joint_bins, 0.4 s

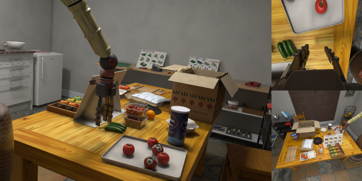R joints 18 18 38 89 1 36 59, 558 -169 896, -1 1 -100, -98 -21 0, 62. Torso joints 251. Base. Camera -202 -967 1302, 76 62 -22, 65 -76 11

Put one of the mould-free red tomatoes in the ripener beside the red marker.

157 154 116 97 128 145 103 119 128 128 128 128
